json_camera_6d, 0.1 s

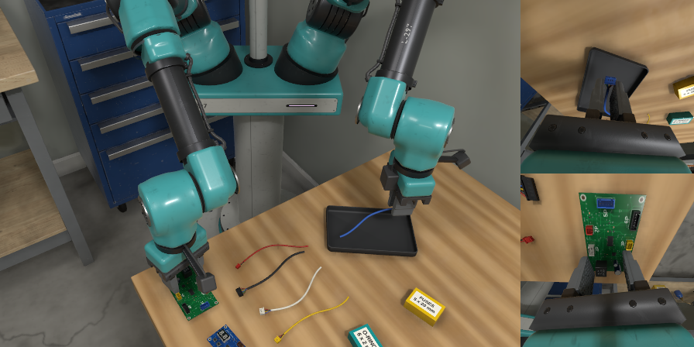R -141 181 817, 0 72 69, -69 49 -52, 46. L 269 60 865, 0 72 69, 7 69 -72, 13. Camera 1528, 0 -73 -69
{"right": {"position": [-0.141, 0.181, 0.817], "rotation": [0.721, 0.479, -0.501, -0.693, 0.495, -0.524], "gripper": 0.046}, "left": {"position": [0.269, 0.060, 0.865], "rotation": [0.997, -0.053, 0.052, 0.075, 0.687, -0.723], "gripper": 0.013}}

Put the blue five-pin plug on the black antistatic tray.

{"right": {"position": [-0.141, 0.173, 0.810], "rotation": [0.721, 0.479, -0.501, -0.693, 0.495, -0.524], "gripper": 0.046}, "left": {"position": [0.266, 0.064, 0.865], "rotation": [0.997, -0.053, 0.053, 0.075, 0.687, -0.722], "gripper": 0.000}}
